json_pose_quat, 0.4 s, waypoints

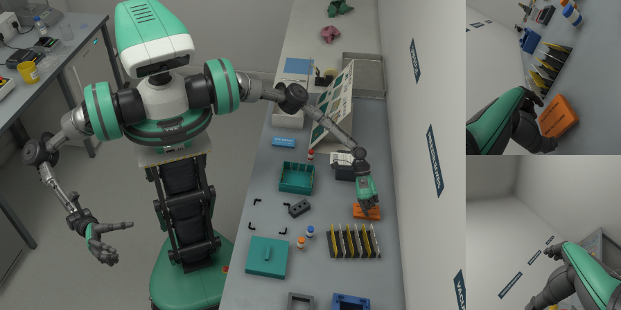R 433 -221 392, 42 90 14, 86 -44 26, 96, tips 15 -12 123, 21 106 124, 4 106 125, -13 107 122, -28 104 102. L 345 678 47, 20 33 -92, -88 48 -2, 44, tips 15 -6 124, 15 -86 125, 6 -43 74, -10 -40 66, -21 -39 59. Base. Camera 1136 -78 1329, -69 19 -70, 30 95 -4
{"right": {"position": [0.433, -0.221, 0.392], "rotation": [0.319, -0.501, -0.423, -0.684], "gripper": 0.096, "thumb": [0.015, -0.012, 0.123], "index": [0.021, 0.106, 0.124], "middle": [0.004, 0.106, 0.125], "ring": [-0.013, 0.107, 0.122], "little": [-0.028, 0.104, 0.102]}, "left": {"position": [0.345, 0.678, 0.047], "rotation": [0.171, -0.500, 0.844, 0.091], "gripper": 0.044, "thumb": [0.015, -0.006, 0.124], "index": [0.015, -0.086, 0.125], "middle": [0.006, -0.043, 0.074], "ring": [-0.010, -0.040, 0.066], "little": [-0.021, -0.039, 0.059]}, "base": [0.000, 0.000, 0.000]}

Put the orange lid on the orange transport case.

{"left": {"gripper": 0.022, "thumb": [0.015, -0.021, 0.124], "index": [0.015, -0.072, 0.125], "little": [-0.021, -0.039, 0.058]}}
